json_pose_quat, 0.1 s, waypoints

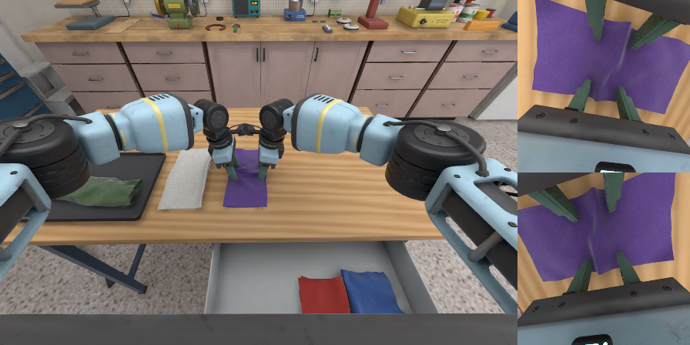R 600 -8 876, 0 19 -98, 100 -1 0, 46. L 602 78 875, 0 -20 -98, -100 0 0, 46. Base. Head 0 49. Camera 167 0 1357, 66 0 -75, 0 -100 0
{"right": {"position": [0.600, -0.008, 0.876], "rotation": [0.067, -0.706, -0.701, -0.069], "gripper": 0.046}, "left": {"position": [0.602, 0.078, 0.875], "rotation": [0.072, 0.702, -0.705, 0.073], "gripper": 0.046}, "base": [0.000, 0.000, 0.000], "head": [-0.001, 0.849]}

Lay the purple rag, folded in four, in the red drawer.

{"right": {"position": [0.602, -0.008, 0.870], "rotation": [0.070, -0.706, -0.702, -0.070], "gripper": 0.045}, "left": {"position": [0.602, 0.077, 0.870], "rotation": [0.071, 0.700, -0.707, 0.068], "gripper": 0.045}, "base": [-0.001, 0.000, 0.000]}
